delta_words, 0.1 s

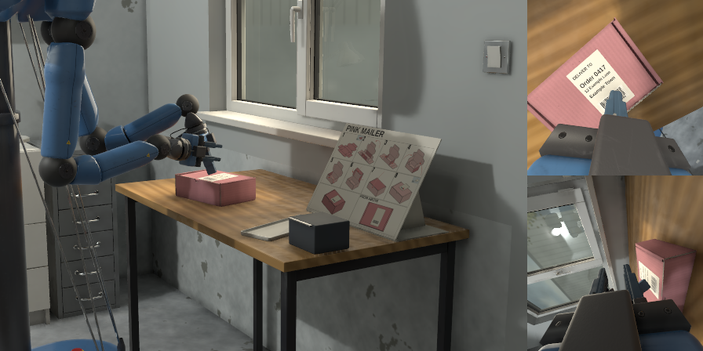R -147 373 2396, 72 17 68, -13 99 -12, 30. L -170 450 2510, 34 94 -4, -11 0 -99, 0. Base. Camera 1312, 0 18 98, 100 0 0

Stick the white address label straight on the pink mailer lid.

R right 0 tipaway 0 L left 23 up 20 away 25 tipaway 0 open 30
